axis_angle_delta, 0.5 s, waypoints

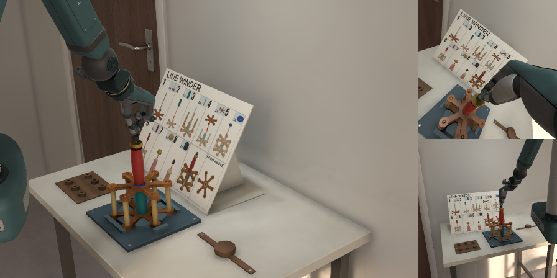R 412 317 1006, -8 19 -98, 92 40 0, 0, tips 15 40 125, 17 52 126, 7 44 74. Camera 184 -971 1538, 28 87 -40, 95 -31 -3

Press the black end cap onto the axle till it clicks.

position: -0.1 0.0 -2.0; gripper: 0.1; thumb: 0.0 0.7 -0.3; index: 0.1 -0.9 -0.2; middle: 0.0 0.0 -0.4
